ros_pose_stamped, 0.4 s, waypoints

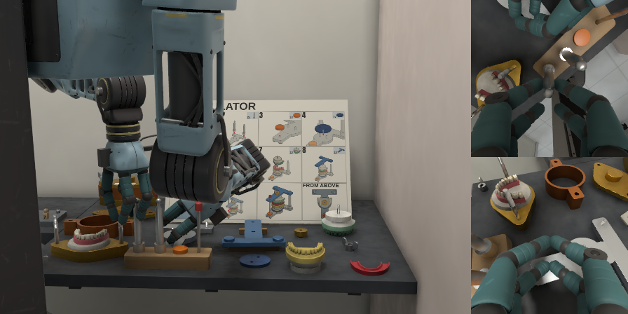R 311 96 40, -25 71 -66, 94 34 0, 0, tips 19 -5 130, 19 8 131, -19 6 130, -19 -7 130. L 203 82 103, 0 0 -100, -14 -99 0, 11, tips 19 13 131, 19 -15 131, -19 -14 131, -19 14 131. Base. Camera -428 -743 398, 73 65 -19, 66 -75 -1
right_pose: {position: {x: 0.3109, y: 0.0963, z: 0.0403}, orientation: {x: -0.526, y: -0.744, z: -0.237, w: 0.337}}
right_gripper: {position: 0.0000}
right_thumb: {thumb_x: 0.0186, thumb_y: -0.0053, thumb_z: 0.1305}
right_index: {index_x: 0.0186, index_y: 0.0079, index_z: 0.1306}
right_middle: {middle_x: -0.0186, middle_y: 0.0065, middle_z: 0.1296}
right_ring: {ring_x: -0.0186, ring_y: -0.0067, ring_z: 0.1296}
left_pose: {position: {x: 0.2027, y: 0.0822, z: 0.1026}, orientation: {x: 0.997, y: -0.072, z: 0.001, w: 0.000}}
left_gripper: {position: 0.0115}
left_thumb: {thumb_x: 0.0186, thumb_y: 0.0128, thumb_z: 0.1313}
left_index: {index_x: 0.0186, index_y: -0.0149, index_z: 0.1311}
left_middle: {middle_x: -0.0186, middle_y: -0.0141, middle_z: 0.1309}
left_ring: {ring_x: -0.0186, ring_y: 0.0141, ring_z: 0.1309}
base: {forward: 0.0000, left: 0.0000, turn_left: 0.000}

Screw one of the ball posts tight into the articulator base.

right_pose: {position: {x: 0.3105, y: 0.0950, z: 0.0339}, orientation: {x: -0.527, y: -0.745, z: -0.233, w: 0.337}}
right_thumb: {thumb_x: 0.0186, thumb_y: -0.0037, thumb_z: 0.1298}
right_index: {index_x: 0.0186, index_y: 0.0034, index_z: 0.1290}
right_middle: {middle_x: -0.0186, middle_y: 0.0030, middle_z: 0.1294}
right_ring: {ring_x: -0.0186, ring_y: -0.0030, ring_z: 0.1294}
left_pose: {position: {x: 0.2034, y: 0.0822, z: 0.1026}, orientation: {x: 0.997, y: -0.072, z: 0.000, w: 0.000}}
left_gripper: {position: 0.0049}
left_thumb: {thumb_x: 0.0186, thumb_y: 0.0073, thumb_z: 0.1295}
left_index: {index_x: 0.0186, index_y: -0.0077, index_z: 0.1286}
left_middle: {middle_x: -0.0186, middle_y: -0.0008, middle_z: 0.1279}
left_ring: {ring_x: -0.0186, ring_y: 0.0008, ring_z: 0.1279}
base: {forward: -0.0002, left: 0.0000, turn_left: 0.000}
